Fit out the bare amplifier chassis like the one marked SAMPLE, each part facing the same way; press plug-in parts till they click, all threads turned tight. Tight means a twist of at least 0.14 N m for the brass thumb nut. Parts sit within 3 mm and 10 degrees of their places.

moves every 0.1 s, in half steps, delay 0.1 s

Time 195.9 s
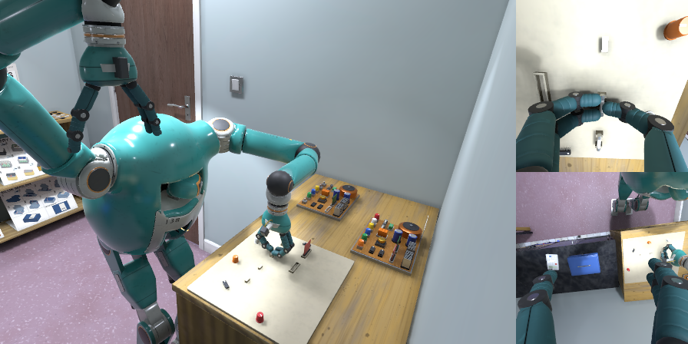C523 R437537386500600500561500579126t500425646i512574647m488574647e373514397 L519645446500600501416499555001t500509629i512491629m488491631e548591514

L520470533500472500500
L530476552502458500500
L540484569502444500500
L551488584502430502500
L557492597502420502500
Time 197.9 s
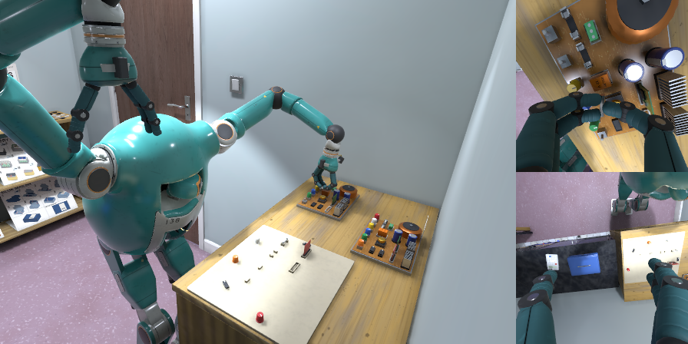C523 R437537386500600500561500579126t500425646i512574647m488574647e373515397 L575634542494600503558506419001t500509630i512491630m488492631e522553583

L529512548504460498500
L518516532502474498500
L512514519502484498500
L505512509
L502508502
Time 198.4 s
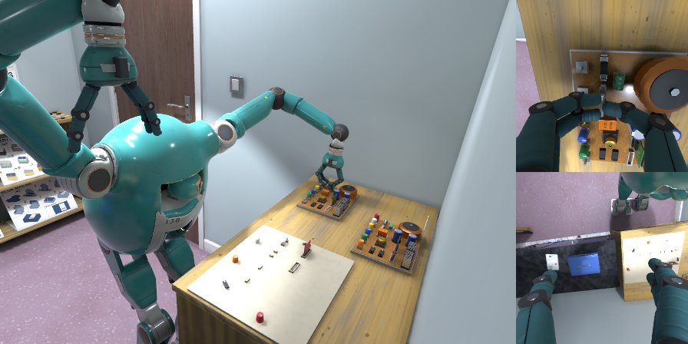C523 R437537386500600500561500579126t500425646i512574647m488574647e373515397 L582637554494600504582507444001t500509630i512491630m488492631e522554583

L500504500500500500500
hold
hold
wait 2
L498506498
L496512498500500498500
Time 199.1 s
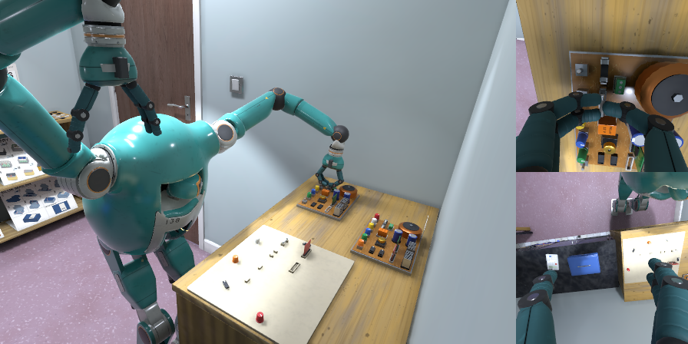C523 R437537386500600500561500579126t500425646i512574647m488574647e373515397 L582638555494600504583507444001t500509630i512491630m488492631e522554582

L498516500
L500514502502500498500
L500510500
L500508498
L500506500
